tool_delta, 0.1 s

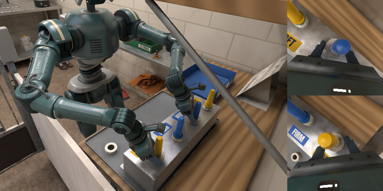R 73 549 408, 54 84 8, 14 1 -99, 63. L 256 548 607, 53 84 -13, -25 0 -97, 63. Base. Camera 690, 3 58 81, 100 -5 0

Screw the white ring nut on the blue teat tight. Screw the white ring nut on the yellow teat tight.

R500501501523500465500 L499501500523500465500 B500500500
